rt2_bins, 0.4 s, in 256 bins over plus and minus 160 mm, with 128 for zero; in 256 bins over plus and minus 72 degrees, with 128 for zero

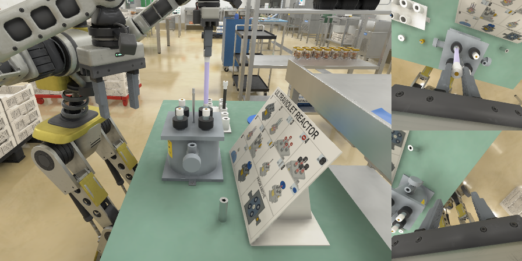R 356 -310 331, 0 0 -100, -43 -90 0, 58. L 445 50 387, 0 0 -100, 35 -94 0, 21. Base. Camera 641 -725 523, -26 85 -45, 96 29 1

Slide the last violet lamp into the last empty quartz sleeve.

0 128 128 128 128 128 128 121 128 128 71 128 128 128 254 128 128 128
